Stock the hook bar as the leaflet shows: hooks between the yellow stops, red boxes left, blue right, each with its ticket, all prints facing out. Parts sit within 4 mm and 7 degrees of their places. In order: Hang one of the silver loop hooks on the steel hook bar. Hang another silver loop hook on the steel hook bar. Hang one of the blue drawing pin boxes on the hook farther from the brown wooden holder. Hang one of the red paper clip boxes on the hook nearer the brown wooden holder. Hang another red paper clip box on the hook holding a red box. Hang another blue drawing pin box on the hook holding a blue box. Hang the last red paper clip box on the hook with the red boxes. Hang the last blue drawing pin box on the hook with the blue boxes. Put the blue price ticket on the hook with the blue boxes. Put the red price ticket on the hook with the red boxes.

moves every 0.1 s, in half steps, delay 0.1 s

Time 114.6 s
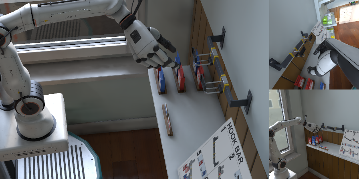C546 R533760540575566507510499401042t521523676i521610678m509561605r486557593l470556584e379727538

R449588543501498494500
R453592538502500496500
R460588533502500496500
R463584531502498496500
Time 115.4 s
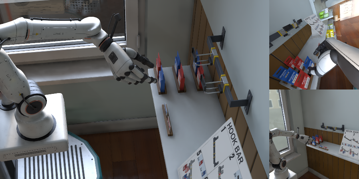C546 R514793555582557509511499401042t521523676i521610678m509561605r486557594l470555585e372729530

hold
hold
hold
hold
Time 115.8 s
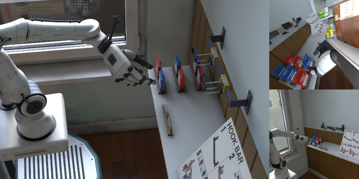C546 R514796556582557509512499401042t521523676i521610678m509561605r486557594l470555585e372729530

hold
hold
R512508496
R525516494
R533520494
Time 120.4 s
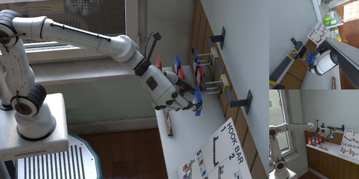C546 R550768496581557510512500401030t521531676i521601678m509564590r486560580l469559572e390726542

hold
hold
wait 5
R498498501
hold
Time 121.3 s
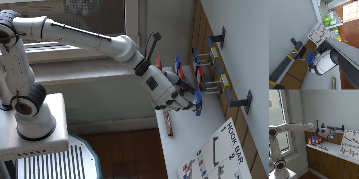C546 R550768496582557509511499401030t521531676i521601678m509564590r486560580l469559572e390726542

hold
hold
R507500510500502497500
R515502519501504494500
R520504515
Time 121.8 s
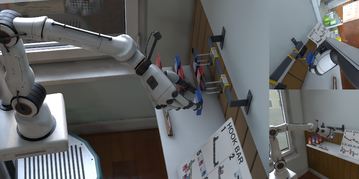C546 R551768498583556508511499401030t521531676i521601678m509564590r486560580l469559572e390726542

R521502505
R524500503
R524500503
R528500502
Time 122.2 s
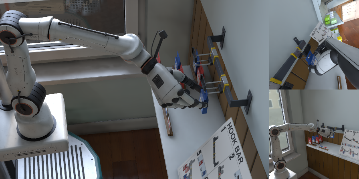C546 R557769499583555508510499400030t521531676i521601678m509564590r486560580l469559572e395726542

R531498503
R532500504
R527502503
R514500502
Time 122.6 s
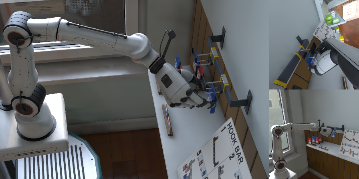C546 R564769500583555508510499400030t521531676i521601678m509564590r486560580l469559572e401727541

hold
Rt499516497m500500499r499501499
hold
Rt500512498i502488498
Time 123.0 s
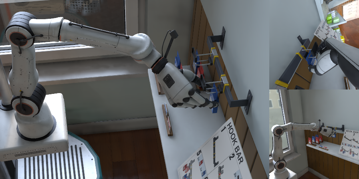C546 R565769500583555508510499400030t521531676i521601678m509564589r486561579l469559572e403727541

Rt500504499i500496499m500500501r501500500
Rt501499500i500501500m500500501
Rt501499500
Rt500498500i500501500
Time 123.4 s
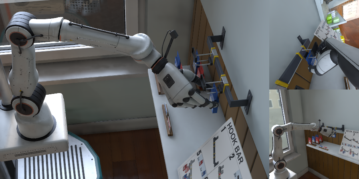C546 R565769500583555508510499400032t521530676i521603678m509564590r487561579l469560572e403727541

Rt500498500i500502500
Rt500496500i500504500
hold
Rm500499506r499498505l501498505
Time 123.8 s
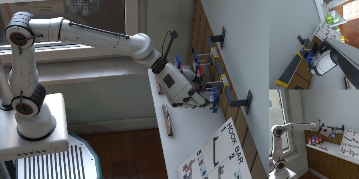C546 R565770500583555508510499400037t521527676i521606678m509564590r487561579l469560572e403727541

Rm500498510l500498504
R494498499m500498511r500496506l501497508
R476498497m500500508r500499507l500499505
R455498495m500500506
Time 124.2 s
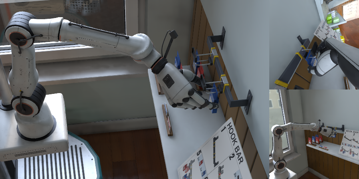C546 R564770500583555508510499400038t522525676i521608678m509561600r486557586l469556578e403727541

R434496493r500500506l500500502
R423496495r500500503l501500502
R423496519r500500503l501500502
R430498546500500503500l501500502
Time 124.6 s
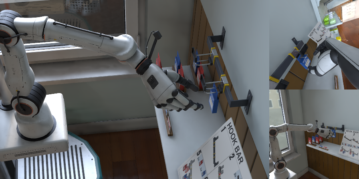C546 R550769499584554507510499400038t522525676i521608678m509562605r486557592l469556582e390726542

R443498572l500500502
R455502590501498504500l500499502
R462510595
R463518594
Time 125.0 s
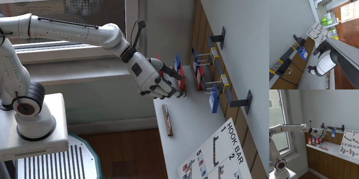C546 R537769516583555507509498400038t522525676i521608678m509562605r486557594l469556584e376728542

R463526594
R463532594502496503500
R463534594
R462532592
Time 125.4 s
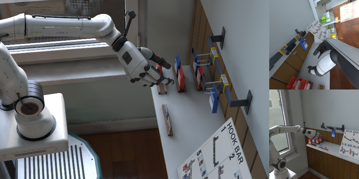C546 R528774536583556507510498400038t522525676i521608678m509562605r486557594l469555585e371729537

R464536591
R464542591502496503500
R466546587
R465548583
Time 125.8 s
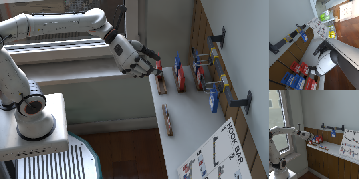C546 R520782555583556508510499401038t522525676i521608678m509562605r486557594l469555585e373729532

R469550575501496504500
R474548567
R479540554
R485528537
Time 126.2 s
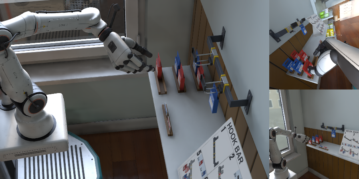C546 R513793571582557508511498401038t522525676i521608678m509562605r486557594l469555585e380728533

R492516520
hold
R500500500
hold
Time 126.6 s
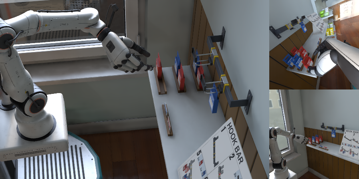C546 R511796575582557509512499401038t522525676i521608678m509562605r486557594l469555585e383727534

hold
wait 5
R502500499
hold
hold
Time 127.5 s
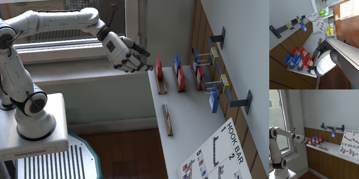C546 R511796575581557509512499401038t522525676i521608678m509562605r486557594l469555585e383727534

hold
R513508498
R526516499
R533520502
R533518502502500499500
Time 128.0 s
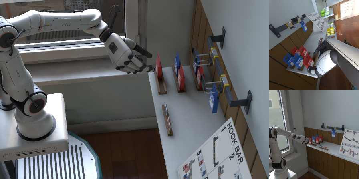C546 R514798575581558509512499401038t522525676i521608678m509562605r486557594l469555585e385727536

R527518501
R523516501
R513508501
hold
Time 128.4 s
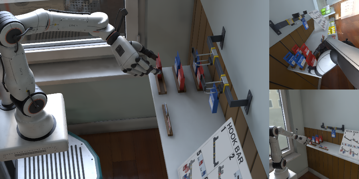C546 R521802575581557510512499401038t522525676i521608678m509562605r486557594l469555585e390726541

hold
hold
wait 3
Rt500505500i500496500
hold
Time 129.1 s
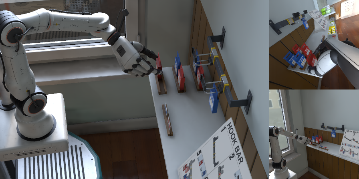C546 R521802576581557510512499401038t522525676i521608678m509562605r486557594l469555585e390726541

Ri500496500
Rt500504500i500496500
Rt500499500i500496500
Rt500502500i500498500
Rt500509499i501492499m500500497r500500497l501501497
Rt501517497i502486497m500500495r500500496l501501496
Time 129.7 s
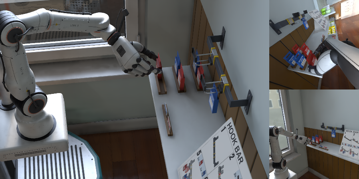C546 R521802576581557510512499401032t522529677i522603678m509562605r486557593l469555585e390726541

R500486497t501517497i502484497r500500496
R500464497t501518496i502482496m500500495r500500496l501501496
R494440499t501517497m500500496r500500496
R487422499m500500496r500500496l501501497
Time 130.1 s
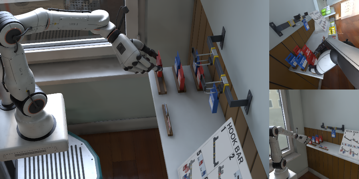C546 R521797575581557510512500401029t522532676i522602678m509562599r486557588l470557579e389726540

R483406493m500500496r500501496l500501497
R484402484m500500496r500501496l500501497
R502412464m500500496r499501496l500501497
R531440439m500501496r499501496l500501497
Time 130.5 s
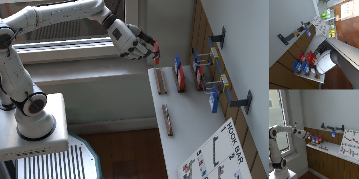C546 R518777573581557510512500401029t521532676i522602678m509562593r486558583l470558575e382727534

R551466423
R561482416
R564488414i501483497m500501498r500502499l500500499
R564490414
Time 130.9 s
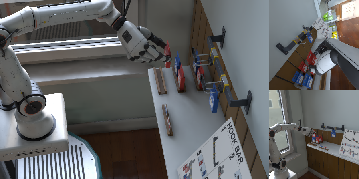C546 R530770557581558510513500401029t521532676i522602678m509563590r486559580l469559573e379727535

R560492414498502497500
R552496417
R541496430
R529498443
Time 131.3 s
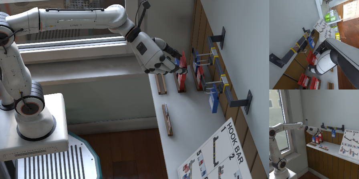C546 R543769539581558510513500401030t521532676i521602678m509564589r486560580l469559572e383727540

R516500464
R504500485
hold
R500500500
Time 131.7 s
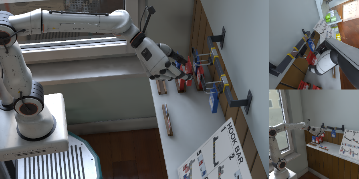C546 R546768532581557510512500401030t521532676i521602678m509564589r486560580l469559572e385727541

hold
hold
hold
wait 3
R511500502
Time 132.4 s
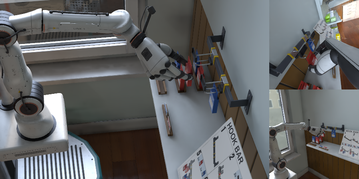C546 R546769533582557509512499401030t521532676i521602678m509564589r486560580l469559572e386727541

R522500504499502498500
R525500504
R522498504
R521500502
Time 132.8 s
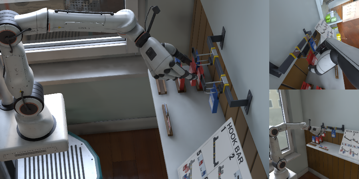C546 R551769533582557508511499401030t521532676i521602678m509564589r486560580l469559572e390726542

R524500503
R528500502
R533498502
R531500503
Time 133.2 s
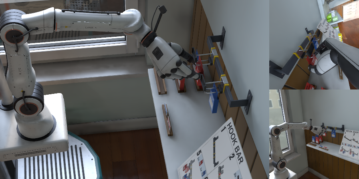C546 R557769534582557508511499401030t521532676i521602678m509564589r486560580l469559572e396727543

R524502503
R513500501
hold
hold
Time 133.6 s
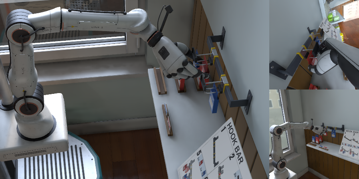C546 R562769535582557508511499401030t522532676i521602678m509564589r486560580l469559572e401727544

hold
Rt500509499i501491499
Rt500501500i500499500
Rt500499500i500501500
Rt500499500i500502500
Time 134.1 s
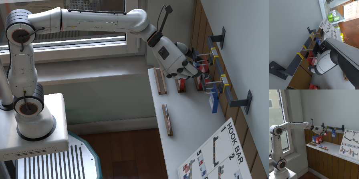C546 R562769535582556508511499401031t522531677i521602678m509564589r486560580l469559572e401727544

Rt500498500i500502500
Rt500498500i500502500
Rt499494500i500504500m500499506r500500504l501498504
Rt500496500m500499508r500498505l500498504
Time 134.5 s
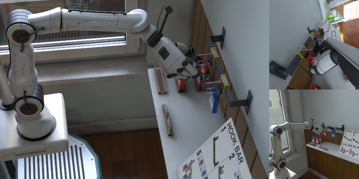C546 R562770535582557508511499401035t522528677i521606678m509564589r486560580l469559572e401727544

Rt500497500m500501510r500496506l501498508
Rm500500509r500498507l501498506
R486498498m500499508l501500505
R463498496r500500506l500500502
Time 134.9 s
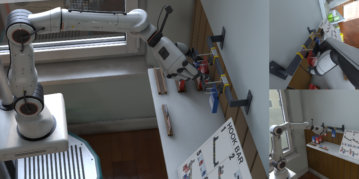C546 R562770535582557508511499401040t522525677i521609678m509563601r486557588l469556581e401727544

R439498494m500499503r500500503l500500503
R424498492r500500503
R423510505500500503500
R435530529499500508500
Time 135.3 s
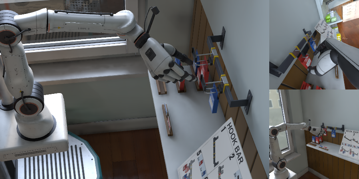C546 R548770533582556508511498401039t522525677i521609678m509561605r486557593l469556584e390726542

R452550553499500513500r500500501
R470562569500498517500
R481566574500498517500
R486564571500498517500
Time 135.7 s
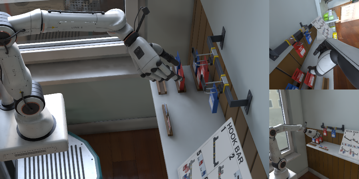C546 R538781545577563508511498401039t522525677i521609678m509561605r486557594l469556584e384727540

R489554561500498514500
R492542547501498512500
R493526529
R496512512501498504500
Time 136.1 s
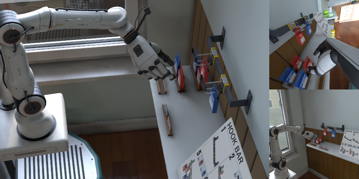C546 R535792557571570507512498401039t522525677i521609678m509561605r486557594l469556584e391726542

hold
hold
hold
hold
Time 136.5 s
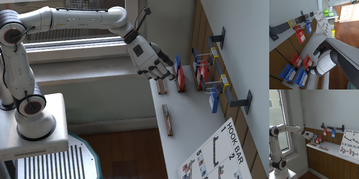C546 R535793558570571508512499401039t522525677i521609678m509561605r486557594l469556584e391726542

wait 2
R512508499
R523518498502500499500
R529526499
R526522499
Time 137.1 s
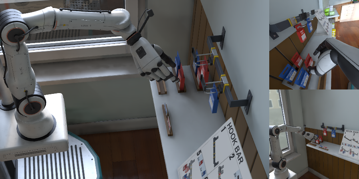C546 R538796558570571508512499401039t522525677i521609678m509561605r486557594l469556584e394726543

R523522501
R518518502
R510510500
hold
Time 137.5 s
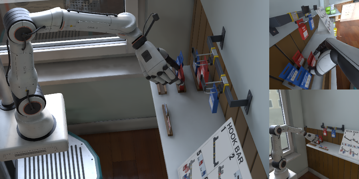C546 R543801559570571508512499401039t522525677i521609678m509561605r486557594l469556584e400727546

R499498498
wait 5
Rt500504500i501496500
Rt500506500i501494500
hold
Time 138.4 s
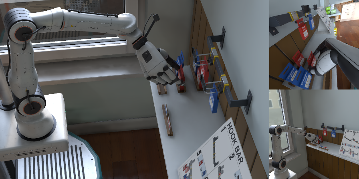C546 R543801558570570508512499401037t522526677i521607678m509561605r486557594l469556584e400727546

Rt500505500i500494500
Rt500501500i500499500
Rt500507499i500493499m500500499r500500498l501500499
Rt500513497i501487497m500500496r500500496l501501496
Rt501518496i502482496m500500495r500500496
R499494498m500500495r500500496l501501496
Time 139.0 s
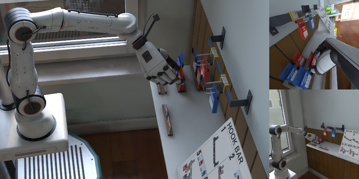C546 R543801558570570508512499401030t521531677i521602678m509561604r486557592l470556583e400727546

R499476498t502518497i502482497m500500495r500500496l501501497
R497452500m500500496r500500496l501501497
R490428500m500500496r500501496l500501497
R483414497i502482496m500500496r500501496l500500497
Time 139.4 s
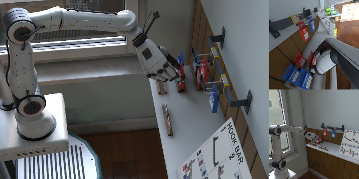C546 R543796558571570508512499401029t521532676i522602678m509562597r486557587l470558578e399727545

R479404488m500500496r499501496l500501497
R481406477m500500496r499501496l500501497
R498424448
R516448421t501518496m500501497r500502498l500501498
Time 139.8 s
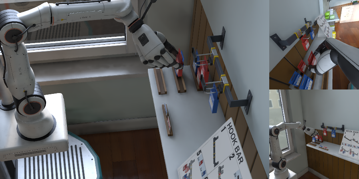C546 R539776556570571508512499401029t522531677i521601678m509562592r486558582l470559574e392726542

R525472410
R527482416499502498500m500502498r500502499
R521490432
R514494451
